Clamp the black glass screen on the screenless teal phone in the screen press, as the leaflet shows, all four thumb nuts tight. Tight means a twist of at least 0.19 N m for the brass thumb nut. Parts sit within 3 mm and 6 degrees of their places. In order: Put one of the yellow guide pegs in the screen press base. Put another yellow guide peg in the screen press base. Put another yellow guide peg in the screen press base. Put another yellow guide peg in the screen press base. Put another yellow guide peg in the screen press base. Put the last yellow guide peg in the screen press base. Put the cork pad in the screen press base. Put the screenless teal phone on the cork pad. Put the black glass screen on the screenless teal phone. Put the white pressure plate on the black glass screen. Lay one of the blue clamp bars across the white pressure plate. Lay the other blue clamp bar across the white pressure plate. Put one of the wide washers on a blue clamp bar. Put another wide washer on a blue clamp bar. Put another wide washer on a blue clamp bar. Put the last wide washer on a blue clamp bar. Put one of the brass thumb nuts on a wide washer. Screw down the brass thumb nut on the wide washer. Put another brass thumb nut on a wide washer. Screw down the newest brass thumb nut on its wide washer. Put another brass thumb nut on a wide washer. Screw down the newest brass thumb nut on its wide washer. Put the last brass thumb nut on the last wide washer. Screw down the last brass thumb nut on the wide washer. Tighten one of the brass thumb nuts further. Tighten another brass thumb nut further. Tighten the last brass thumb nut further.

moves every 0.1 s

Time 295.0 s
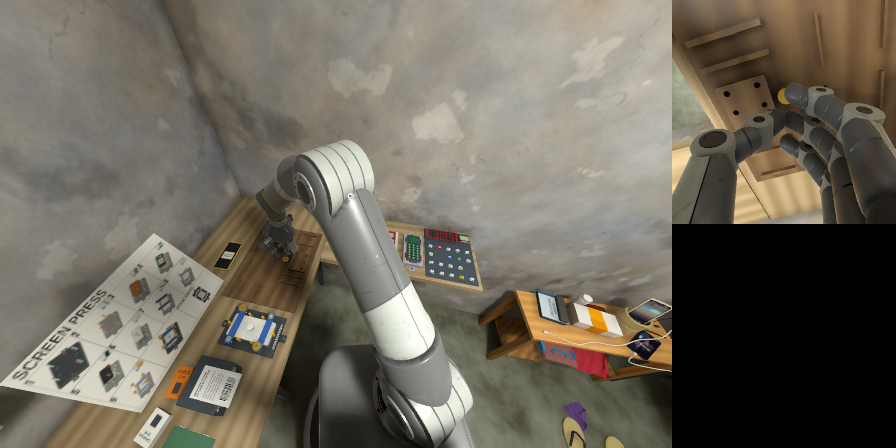C548 R447682380494600503414493551000t500490675i530509677m500510678r470506677e500549318

R498490466500454499500t500502499i500501500m500498499
R498492466499453499500
R497494467499453500500
R497495467499453500500
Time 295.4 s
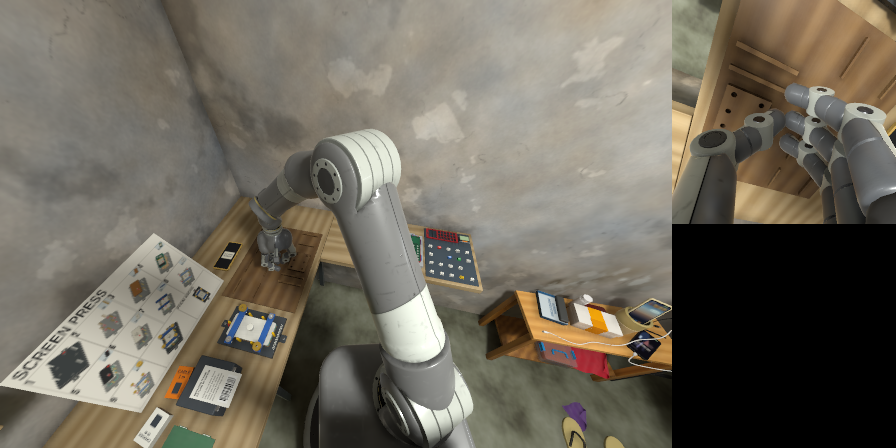C548 R446677363494600499404494472000t500490675i530510677m500510678r470506677e507544315

R498496466500454500500
R497497466500454500500
R498498466499453499500e504496496
R498499466499453499500
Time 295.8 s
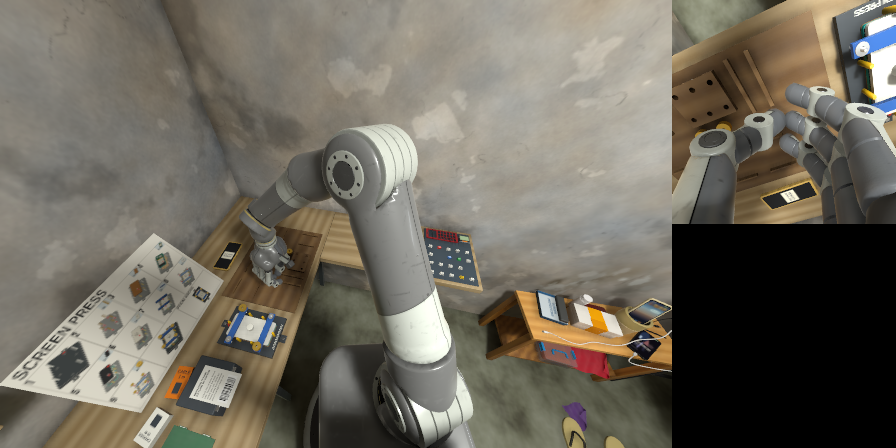C548 R445676348497600496447494415000t500490675i530510677m500510678r470506677e511541313

R497500466500454500500
R497501466500454500500
R497502466500453500500
R497504466500454500500
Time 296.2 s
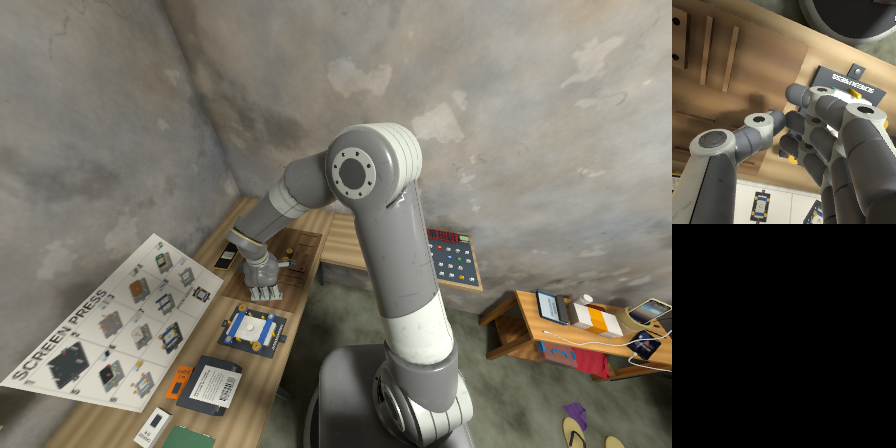C548 R444676332500600495517495402000t500490675i530510677m500510678r470506677e512540312

R498505469499458499500
R498506473499463499500
R499508480500473500500
R499508488500484500500
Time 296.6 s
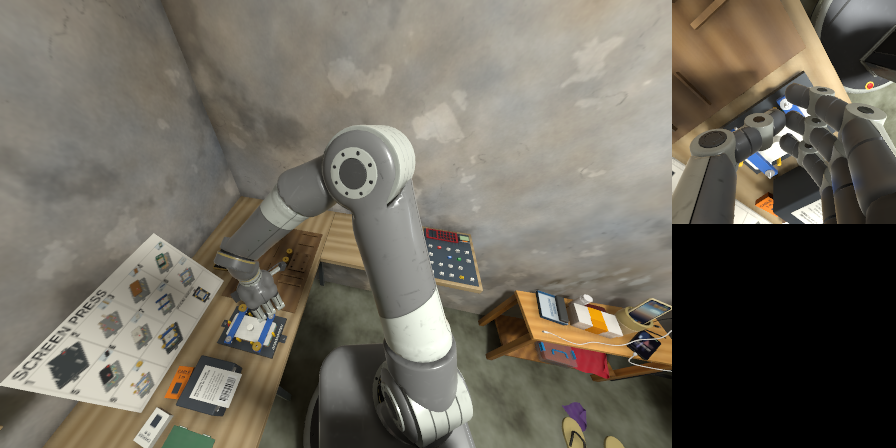C548 R444679321504600496567495426000t500490675i530510677m500510678r470506677e511540313

R500505494500493500500
hold
hold
hold
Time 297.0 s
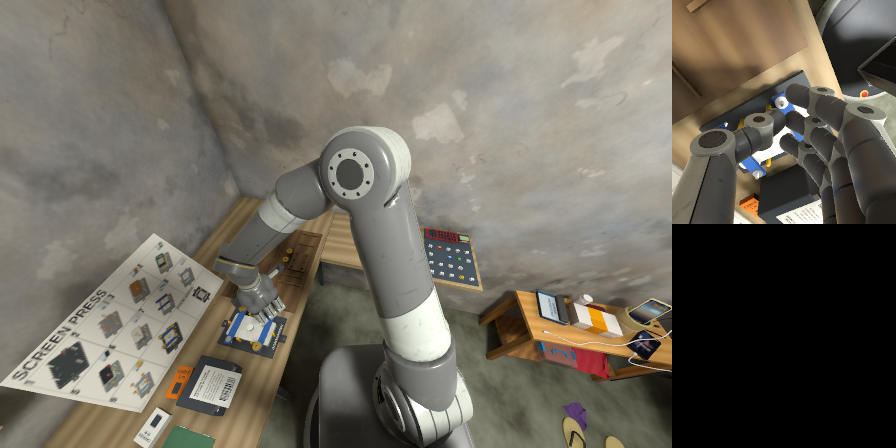C548 R444680319504600497572495430000t500490675i530510677m500510678r470506677e510541313

R500500509499507500500t500501499m500499499r500502500
R500499520499515500500t500496500i500504501m500502500r500506501
R501500533500525500500t500492501i500507501m500506500r500510501
R502500544500534500500t500491501i500508501m500507500r500510501
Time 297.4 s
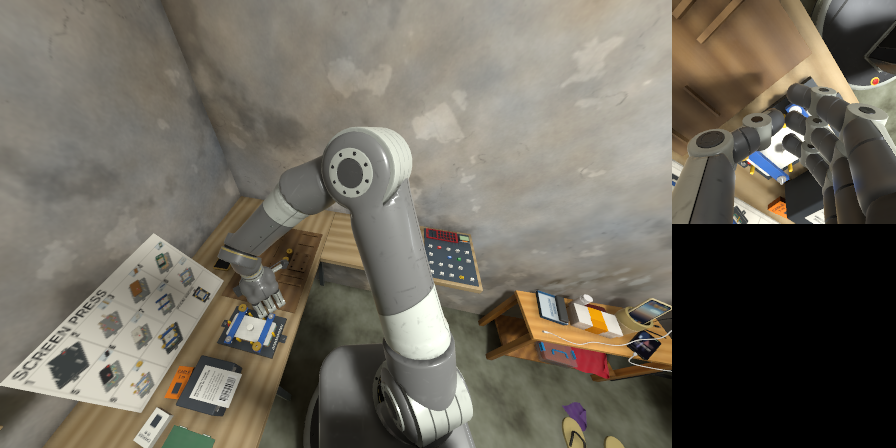C548 R443680325503600495559494420000t500488675i530511677m500511678r470510678e511542315

R502501550500539500500m500506500
R502501553500541500500
R502502553500541500500
R503503553501541500500
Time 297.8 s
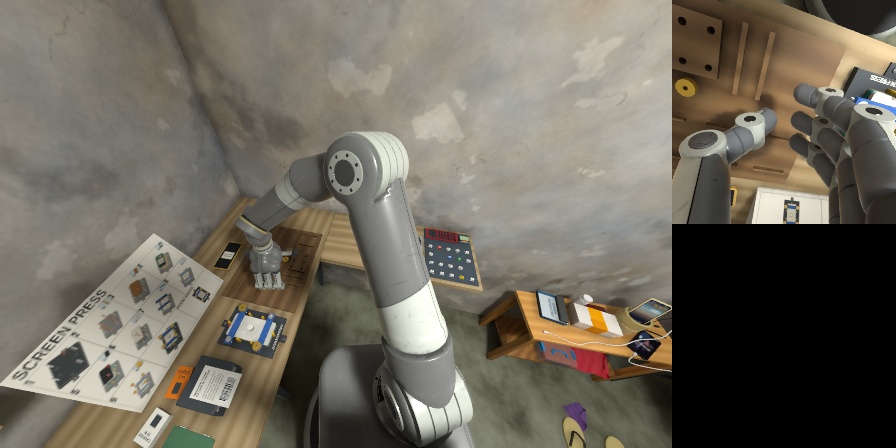C548 R444681348500600494502494400014t500481676i530518678m500517678r470518678e511547321

R503505553501541500500e493513511
R502506552501540500500e491515512
R501508546501535500500e492516512
R501510539501529501500e492516512
